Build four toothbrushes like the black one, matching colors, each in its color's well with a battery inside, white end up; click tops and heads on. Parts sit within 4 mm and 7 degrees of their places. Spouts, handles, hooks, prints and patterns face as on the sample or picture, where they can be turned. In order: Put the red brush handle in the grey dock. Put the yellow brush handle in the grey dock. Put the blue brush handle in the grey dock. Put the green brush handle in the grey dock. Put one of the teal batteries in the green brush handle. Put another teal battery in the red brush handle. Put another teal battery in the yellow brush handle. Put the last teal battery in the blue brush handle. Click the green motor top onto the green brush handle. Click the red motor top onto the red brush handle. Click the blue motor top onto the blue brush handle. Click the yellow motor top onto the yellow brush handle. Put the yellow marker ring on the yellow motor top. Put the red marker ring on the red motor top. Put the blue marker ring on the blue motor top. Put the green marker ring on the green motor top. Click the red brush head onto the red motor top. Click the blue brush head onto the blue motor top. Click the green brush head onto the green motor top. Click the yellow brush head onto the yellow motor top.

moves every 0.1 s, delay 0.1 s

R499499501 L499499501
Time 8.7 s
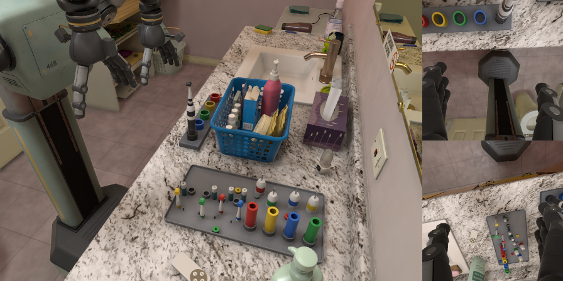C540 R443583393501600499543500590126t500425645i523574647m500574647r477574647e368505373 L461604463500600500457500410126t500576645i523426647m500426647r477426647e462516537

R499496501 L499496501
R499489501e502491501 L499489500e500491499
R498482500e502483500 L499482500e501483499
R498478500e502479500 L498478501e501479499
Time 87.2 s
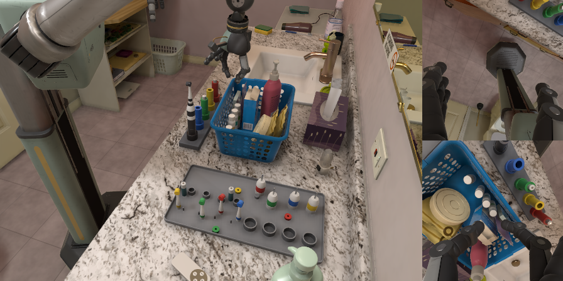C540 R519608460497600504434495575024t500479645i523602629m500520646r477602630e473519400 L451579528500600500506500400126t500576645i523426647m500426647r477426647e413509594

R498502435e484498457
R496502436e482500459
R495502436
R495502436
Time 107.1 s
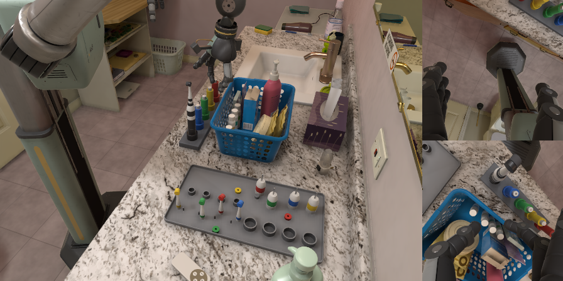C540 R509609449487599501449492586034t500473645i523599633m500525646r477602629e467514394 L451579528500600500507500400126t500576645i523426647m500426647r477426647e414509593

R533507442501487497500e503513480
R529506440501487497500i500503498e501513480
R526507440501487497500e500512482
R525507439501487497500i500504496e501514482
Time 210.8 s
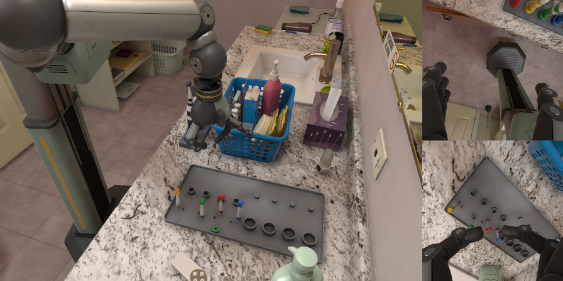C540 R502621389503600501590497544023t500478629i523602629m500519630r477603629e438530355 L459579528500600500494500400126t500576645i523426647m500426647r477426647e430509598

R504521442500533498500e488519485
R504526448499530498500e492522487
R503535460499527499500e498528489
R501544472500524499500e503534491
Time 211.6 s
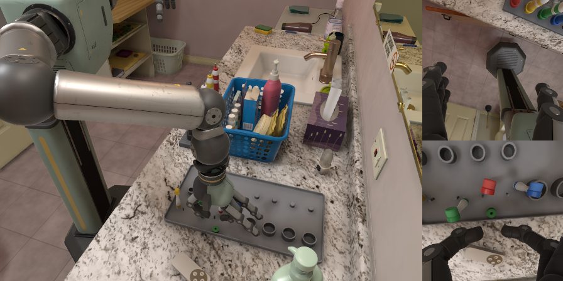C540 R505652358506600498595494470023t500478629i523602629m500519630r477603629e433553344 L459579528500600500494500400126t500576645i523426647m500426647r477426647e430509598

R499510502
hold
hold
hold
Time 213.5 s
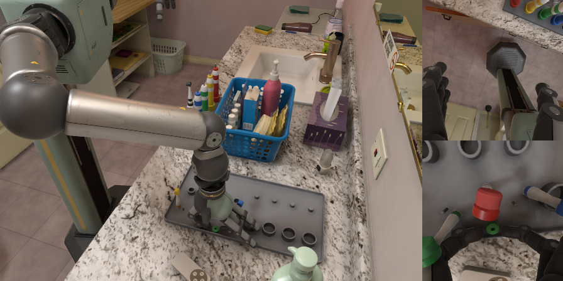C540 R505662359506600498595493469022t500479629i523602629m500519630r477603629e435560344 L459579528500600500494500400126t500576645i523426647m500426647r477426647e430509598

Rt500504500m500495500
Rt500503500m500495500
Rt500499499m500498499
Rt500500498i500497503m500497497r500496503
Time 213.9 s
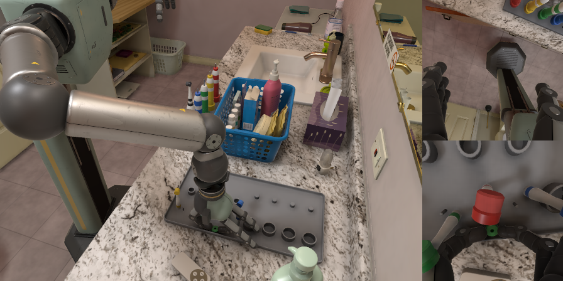C540 R506663359507600498595493469013t500483630i523602629m500514631r477603629e435560344 L459579528500600500494500400126t500576645i523426647m500426647r477426647e430509598

Ri500495504r500494505
Rt500503499i500494505m500496499r500494505
Ri500494505r500494505
R498494501i500494505r500494505
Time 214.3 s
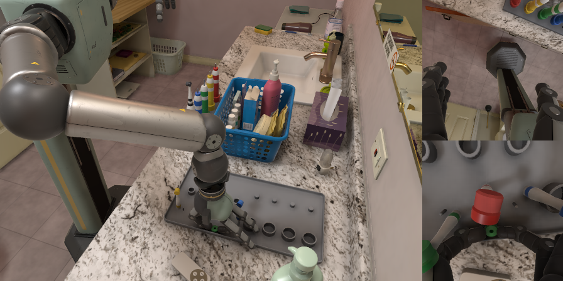C540 R506663359507600498595493469013t500483629i523599632m500513630r477597634e435560344 L459579528500600500494500400126t500576645i523426647m500426647r477426647e430509598

R498487501t500503499i500494505r500494504
R499474501499498500500i500494505m500496498r500497502
R500460501499494500500t500503499i500494504
R500448501500489501500i500497502r500498501
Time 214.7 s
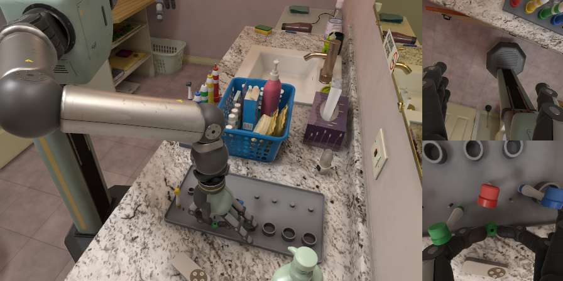C540 R506655359507600497596493472012t500483629i523594637m500513631r477591638e434558344 L459579528500600500494500400126t500576645i523426647m500426647r477426647e430509598

R499440501500484501500e496477502
R500437503499481501500i500498501e498469505
R499440507499479502500m500495498r500498501e501464509
R498448516499479502500e504465512
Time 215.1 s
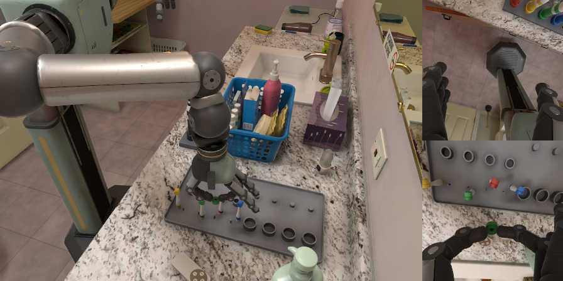C540 R505630360507600498600493496011t500484629i523590639m500513631r477589640e430549344 L459579528500600500494500400126t500576645i523426647m500426647r477426647e430509598

R497459527499480501500i500498501r500498501e505469513
R496472540500478501500e508472515
R495484552500475502500e513479516
R494492560500472502500e518485517
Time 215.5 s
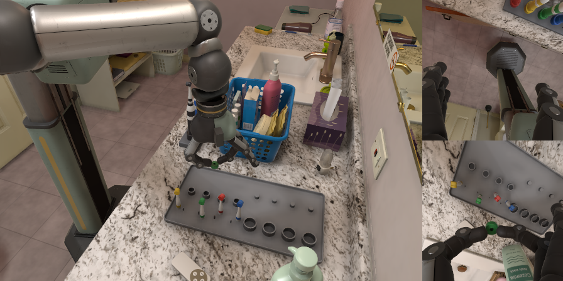C540 R504615373505600499596495528011t500484629i523587640m500513631r477587641e431535348 L459579528500600500494500400126t500576645i523426647m500426647r477426647e431509598

R494496564500470501500e520486519
R493498564500470501500e522486521
R493498563500470501500e524487524
R494497564501469501500e525487528
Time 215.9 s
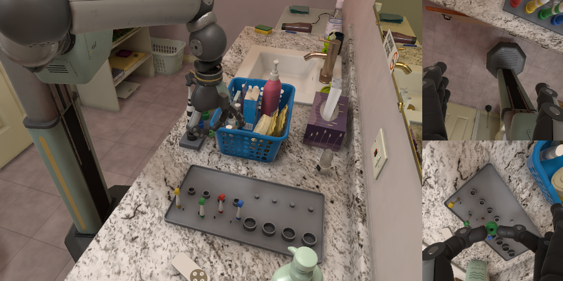C540 R502613400503600500574498567011t500484629i523587640m500513631r477586641e439528356 L459579528500600500494500400126t500576645i523426647m500426647r477426647e431509598

R493497564501470501500e525488531
R494497564501471500500e525488534
R494498563501471500500e525490536
R494498562501473501500e524491539
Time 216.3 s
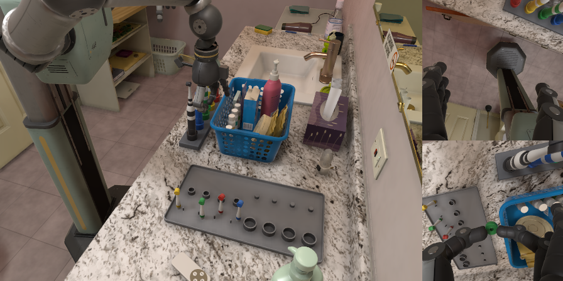C540 R500612428502600501537498593011t500484629i523587640m500513631r477586641e450523370 L459579528500600500494500400126t500576645i523426647m500426647r477426647e430509598

R494497562502475501500e523492542
R494497563502476500500e521493545
R494498562501479500500e519495547
R494500559501482500500e517498547
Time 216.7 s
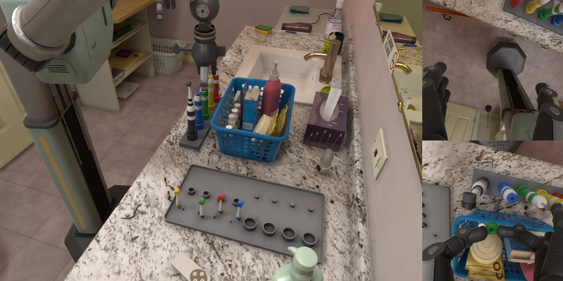C540 R497612456500600503500497600011t500484629i523587640m500513631r477586641e460518388 L459579528500600500494500400126t500576645i523426647m500426647r477426647e430509598

R495503552501486500500e514501542
R495507540501490500500e511504533
R496511523
R498510510
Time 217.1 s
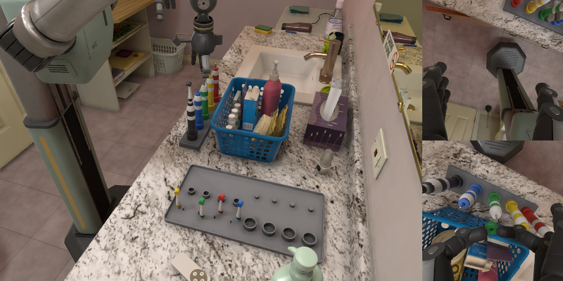C540 R495614477499600503481497598011t500484629i523587640m500513631r477586641e466518407 L459579528500600500494500400126t500576645i523426647m500426647r477426647e430509598

R499504502501500499500
hold
hold
hold
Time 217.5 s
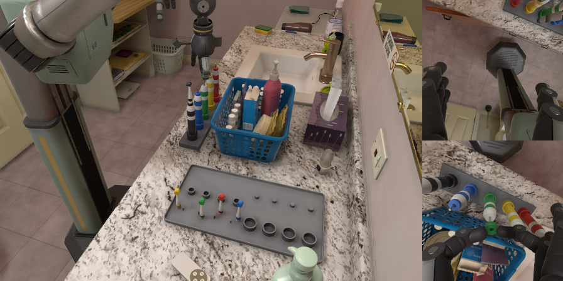C540 R495616479500600503481497598011t500484629i523587640m500513631r477586641e468520409 L459579528500600500494500400126t500576645i523426647m500426647r477426647e430509598

hold
hold
R499500497
hold
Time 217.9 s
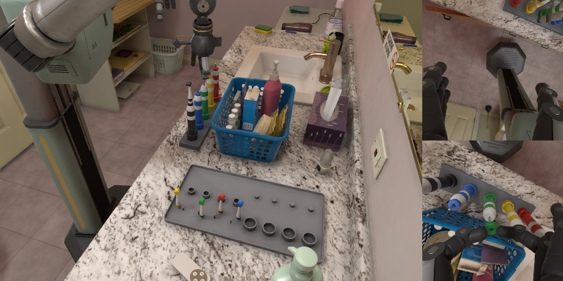C540 R495616479500600503481497598011t500484629i523587640m500513631r477586641e468520409 L459579528500600500494500400126t500576645i523426647m500426647r477426647e430509598

hold
hold
R499501498
R500503498
R500503498
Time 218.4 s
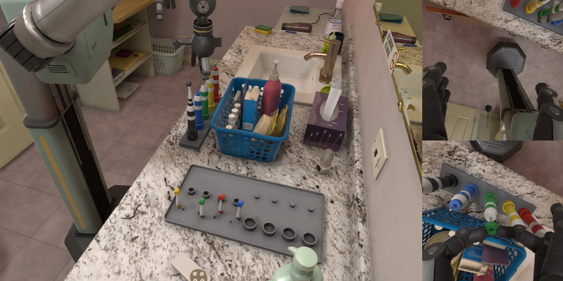C540 R495617478500600503481497598011t500484629i523587640m500513631r477586641e468520409 L459579528500600500494500400126t500576645i523426647m500426647r477426647e430509598

R499503499
R498503499
R498503499
hold
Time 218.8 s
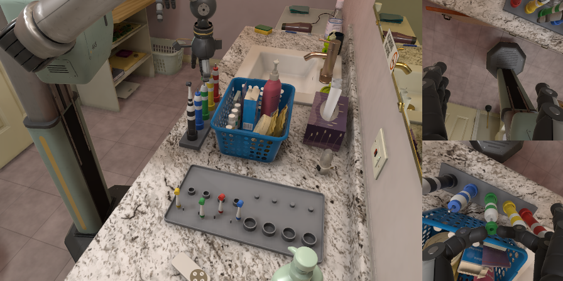C540 R495618478500600503481496598011t500484629i523587640m500513631r477586641e468521409 L459579528500600500494500400126t500576645i523426647m500426647r477426647e430509598

hold
hold
R499504499
R499509499
R499512499
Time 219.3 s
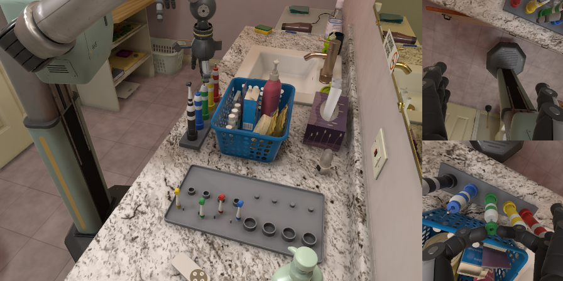C540 R495620478500600504481497598011t500484629i523587640m500513631r477586641e469522409 L459579528500600500494500400126t500576645i523426647m500426647r477426647e430509598

R499511499t500502500m500496498
R499506499t500501500m500499499
R498502499t500499500m500501500
hold
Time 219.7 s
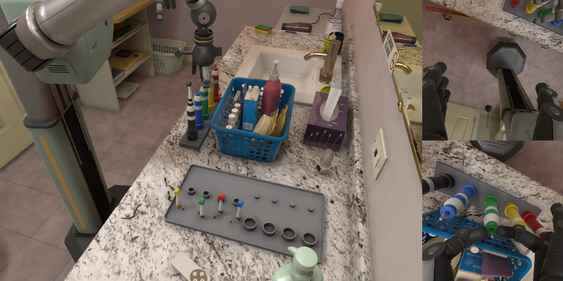C540 R496624478500600503481497598011t500484629i523587640m500512631r477586641e470524409 L460579528500600500494500400126t500576645i523426647m500426647r477426647e430509598

Rm500502500
Rt500498500i500503498m500503500r500503498
Rt500495500i500509494m500506500r500509494
Rt500496500i500511492r500511492
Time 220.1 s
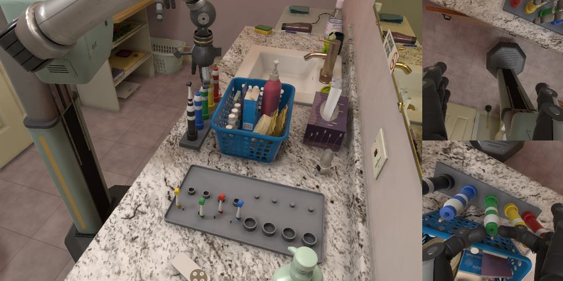C540 R495624478500600503481497598015t500482629i523588640m500515631r477588640e470524409 L459579528500600500494500400126t500576645i523426647m500426647r477426647e430509598

Ri500510492r500510493
R499499499i500507494r500508494
R499497499i500505496
R499492499r500503497
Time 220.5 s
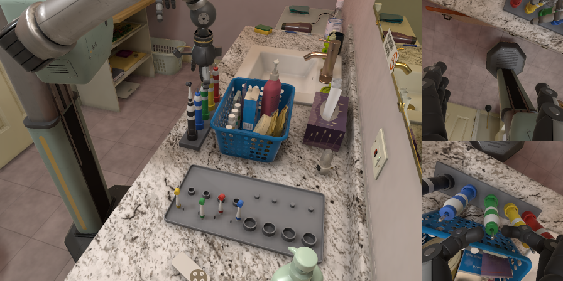C540 R495624478500600503481497598023t500479629i523601630m500519631r477601631e470524409 L459579528500600500494500400126t500576645i523426647m500426647r477426647e430509598

R499485499i500502499
R499475499e492486500
R499469499r500501499e489482500
R499472499
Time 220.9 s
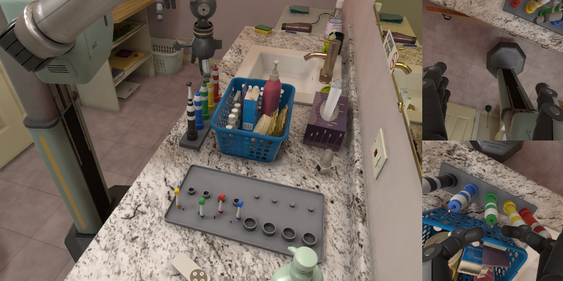C540 R495616478500600504481496598023t500479629i523603629m500519631r477602629e468521409 L460579528500600500494500400126t500576645i523426647m500426647r477426647e430509598

R499480499
R499489499
hold
hold
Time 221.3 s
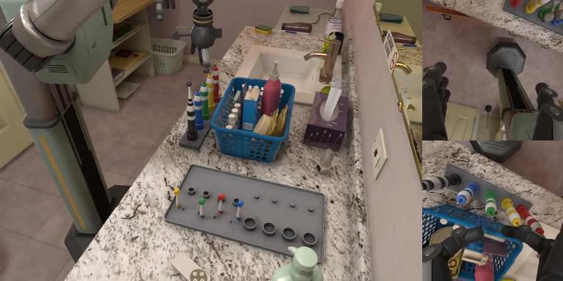C540 R495609478500600504481496598023t500479629i523603629m500519631r477602629e465516408 L459579528500600500494500400126t500576645i523426647m500426647r477426647e430509598

hold
hold
Rt500494506m500506506
Rt500480515m500523515
Rt500460517m500542516
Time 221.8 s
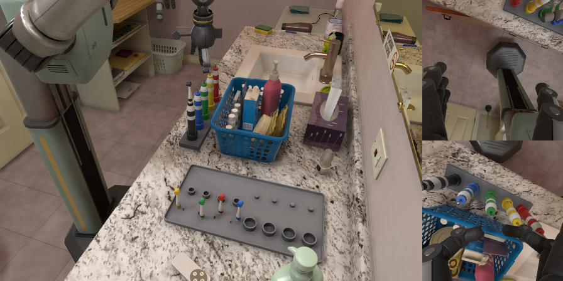C540 R495609478500600503481497598029t500476632i523603629m500523635r477602629e465516409 L459579528500600500494500400126t500576645i523426647m500426647r477426647e430509598

Rt500456511m500546509
R499499499t500464502
Rm500515498
hold
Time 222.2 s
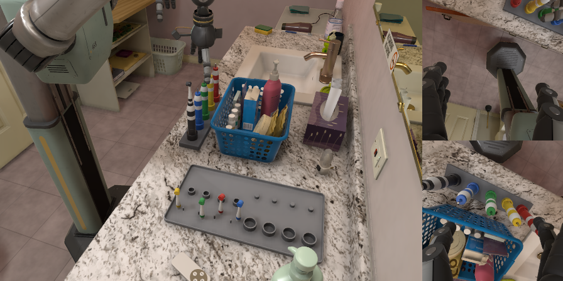C540 R495609478500600503481497598124t500430647i523603629m500571648r477602629e465516409 L459579528500600500494500400126t500576645i523426647m500426647r477426647e430509598

Rm500502499
R499498498t500500499m500499499
R499492496t500504500m500495500
R500486491t500507500m500492500
R501489481500502500500t500509500m500491500
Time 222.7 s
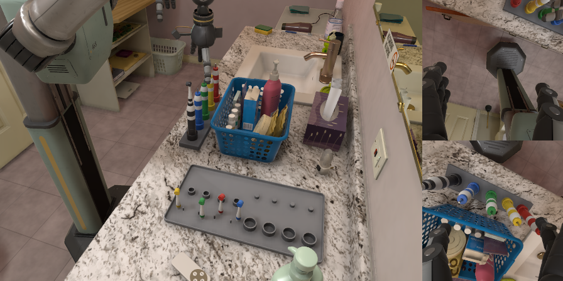C540 R495608477500600503481497598126t500427645i523603629m500571647r477602629e465516408 L459579528500600500494500400126t500576645i523426647m500426647r477426647e430509598

R502496472500504500500t500510499m500490499
R503501466500504500500t500508499m500490500
R503503465500505500500t500507499m500490500e493502474
R503504466500506500500t500506500m500489500e493502475
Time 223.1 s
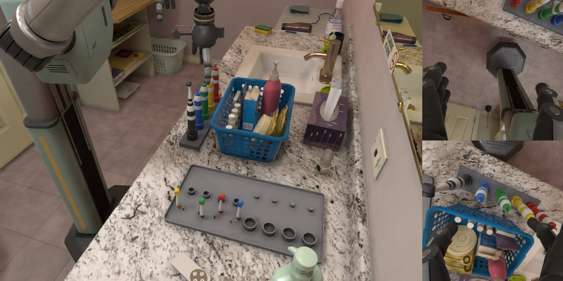C540 R497606467500600503485497599103t500438645i523603629m500559647r477602629e462515399 L459579528500600500494500400126t500576645i523426647m500426647r477426647e430509598

R502504467500506500500t500506500m500489500e493504476
R502504467500506500500t500507500m500488500e492505476
R503504467500506500500t500508500m500488500e492505477
R504503467500507500500t500509500m500488500
